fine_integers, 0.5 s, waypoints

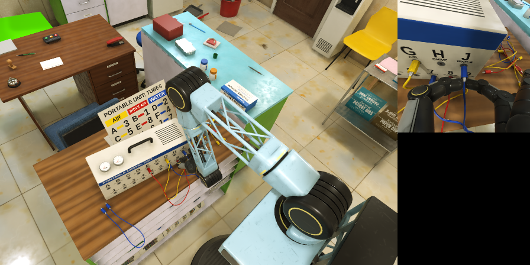R 618 -86 107, 75 -23 -61, -22 -97 11, 1, tips 0 -13 157, 30 125 157, 0 12 161, -30 121 160. Base. Camera 147 449 1303, 36 -47 -80, -70 -71 9
61838,-8615,10739,26532,-2223,12734,91,0,-1256,15721,3034,12455,15709,0,1165,16072,-3034,12095,16035,0,0,0

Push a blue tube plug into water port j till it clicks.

63046,-8919,10730,26507,-2250,12774,0,0,-33,14856,3034,11351,16545,0,-1312,14404,-3034,11265,16752,23,-1,1
